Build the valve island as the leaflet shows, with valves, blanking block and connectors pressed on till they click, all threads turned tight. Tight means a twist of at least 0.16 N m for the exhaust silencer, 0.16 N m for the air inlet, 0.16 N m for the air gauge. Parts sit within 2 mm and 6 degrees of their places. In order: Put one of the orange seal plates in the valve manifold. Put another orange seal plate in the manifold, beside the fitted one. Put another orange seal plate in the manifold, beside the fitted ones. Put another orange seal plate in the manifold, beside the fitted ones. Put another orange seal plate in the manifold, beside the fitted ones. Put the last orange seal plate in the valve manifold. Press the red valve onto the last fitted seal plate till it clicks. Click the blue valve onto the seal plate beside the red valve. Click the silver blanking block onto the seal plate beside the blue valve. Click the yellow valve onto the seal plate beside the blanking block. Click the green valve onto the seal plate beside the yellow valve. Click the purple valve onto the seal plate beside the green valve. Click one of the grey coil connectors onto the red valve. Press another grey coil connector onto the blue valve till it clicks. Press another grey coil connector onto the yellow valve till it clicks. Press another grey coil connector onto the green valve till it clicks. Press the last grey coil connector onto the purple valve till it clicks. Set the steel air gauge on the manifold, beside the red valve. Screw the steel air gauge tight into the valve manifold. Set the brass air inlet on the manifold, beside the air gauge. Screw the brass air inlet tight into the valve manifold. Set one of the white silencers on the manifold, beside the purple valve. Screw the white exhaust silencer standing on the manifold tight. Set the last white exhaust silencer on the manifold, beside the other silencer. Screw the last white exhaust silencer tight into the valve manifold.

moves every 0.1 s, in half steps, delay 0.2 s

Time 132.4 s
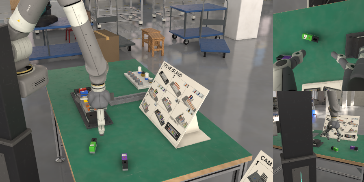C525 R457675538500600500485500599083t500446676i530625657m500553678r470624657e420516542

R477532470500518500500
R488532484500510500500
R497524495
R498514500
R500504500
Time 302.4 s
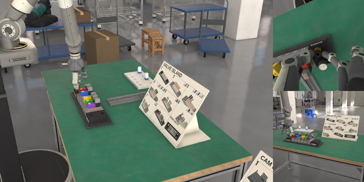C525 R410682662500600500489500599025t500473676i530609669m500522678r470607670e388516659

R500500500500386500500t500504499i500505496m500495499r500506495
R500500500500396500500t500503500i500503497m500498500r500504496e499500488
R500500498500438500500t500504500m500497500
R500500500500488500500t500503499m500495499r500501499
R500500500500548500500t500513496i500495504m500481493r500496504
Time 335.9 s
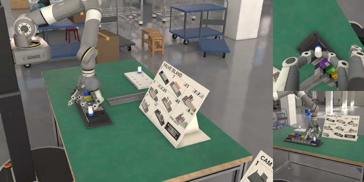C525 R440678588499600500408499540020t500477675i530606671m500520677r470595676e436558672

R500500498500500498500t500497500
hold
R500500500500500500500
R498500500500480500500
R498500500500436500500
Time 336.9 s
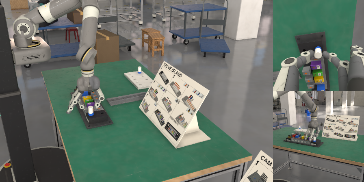C525 R440678587500600500404500471027t500473676i530610669m500524677r470605672e433550666

R502500500500388500500i500507494r500510492e476464462
R502500500500390500500r500506495
R500500500500390502500i500503497
R500498500500390502500r500504496
R502498500502390500500r500503497
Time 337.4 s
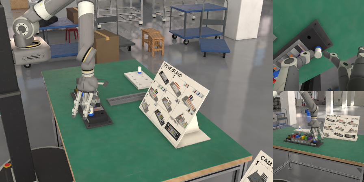C525 R440678587500600500480500402030t500473676i530623658m500526678r470622660e425539655

R500500500502390500500
R500500500500390500500r500504496
R500500502500390500500r500504496
R500498502500390500500
R500500502500390500500t500501500m500498500r500502498
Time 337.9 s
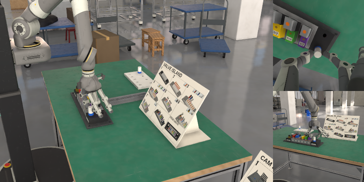C525 R440678587500600500577500436030t500472676i530624657m500526678r470622659e417531642

R500500502502390500500t500504499i500497503m500493498r500501499
R498500502502408500500t500505500i500501500m500495500r500503497
R500498500500454500500t500508498i500498502m500488496r500502498
R500498500500506500500t500516494i500495504m500477490r500499501e508502511
R502500500500562500500t500518492i500491507m500473487r500494504e522508528
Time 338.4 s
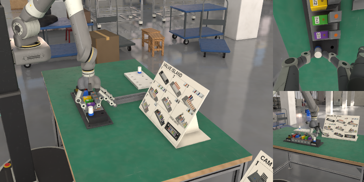C525 R440678587500600501597500522023t500475675i530624658m500521677r470621660e408527631

R500500498500600500500t500515494i500492506m500478490r500492506
R500498498500612500500t500516494i500495504m500478491r500492506
R500498498500612500500i500498501r500492505
R500498500498612500500t500515495m500479492r500492505
R500498498498612500500i500499500r500493504
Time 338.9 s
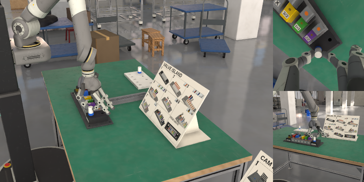C525 R440678587500600501593500464019t500477675i530609670m500519676r470613666e413529637

R500500498500610500500t500514495m500480492r500492504
R500500500500610500500t500513495m500482493r500493504
R500500500500610500500t500512496m500484494r500494503
R500500500500610500500m500485494r500494503e535538550
R500500500500610500500t500511497m500486495r500496501
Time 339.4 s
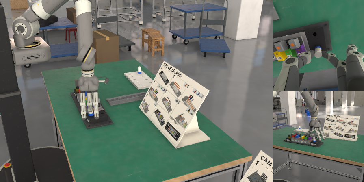C525 R440678587500600500502500400019t500476675i530602674m500518677r470600674e422535649

R500500500500610500500r500497501
R500500500500612500500t500510496m500487495
R500500500500612500500t500509497m500488496
R500500500500610500500t500508497m500490496
R500500500500610502500
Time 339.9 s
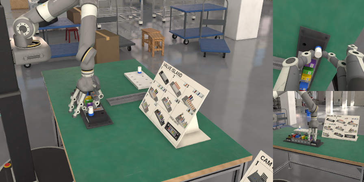C525 R440678587500600500413500451019t500477675i530602674m500519677r470595676e430545662

R500500500500608502500t500507498
R500500500500592500500t500505499i500504498m500493498
R498500500500550500500t500501500i500501499m500498500
R498500498500500500500t500499500i500499500m500501500
R498500498500446500500t500497500i500499501m500502500
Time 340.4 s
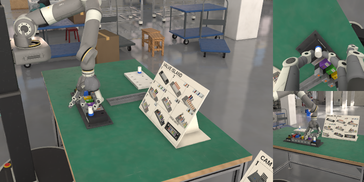C525 R440678588500600500408500539020t500477676i530602674m500520677r470595676e436558672

R498500498500408500500t500496500m500502500
R500500498500394500500
R500500500500392500500t500499500i500508495m500502500r500511494
R500500500500390500500t500499500i500515490m500503500r500517491e478460466
R500500500500390500500i500513491r500517490
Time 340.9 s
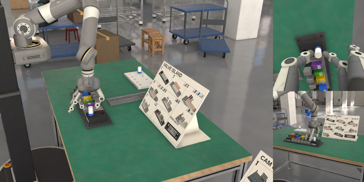C525 R440678587500600500403500476027t500473676i530602674m500523678r470595676e433551667

R500500500500390500500i500506495r500515490
R500498500500388500500i500509492r500513490
R500498500500386500500i500507494r500510492
R500500500500384500500i500508493r500507495
R500500500500386500500i500505496
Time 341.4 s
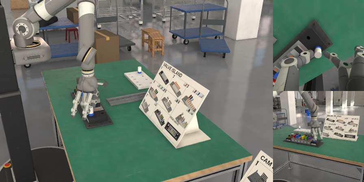C525 R440678587500600500465500406030t500472676i530616664m500526678r470618662e426539656

R502500500500386502500
R502500502500386502500
R500498502502386500500
R498498500502386500500
R498500500500386500500t500502500m500498500
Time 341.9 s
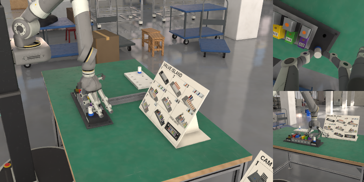C525 R441679587500600500577500436030t500472676i530625657m500526678r470625657e417531643

R500500502500388500500t500503499m500496499r500499501e474488465
R500500502500390500500t500502500m500499500r500500499
R500500500500426500500t500503499m500496499r500499500
R500500500500474500500t500512496i500497503m500483494r500496503
Rt500521491i500493506m500469486r500495505
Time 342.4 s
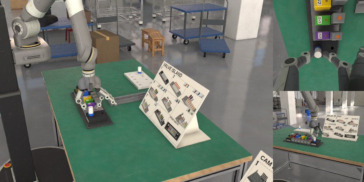C525 R440678587500600500593500536026t500474676i530625657m500523678r470623658e409527631

Rt500524490i500491507m500467484r500493506
Rt500518493i500492506m500476489r500492506
Ri500492506m500476490r500492506
Ri500492505m500477490r500492505
Rt500517494i500492505r500492505
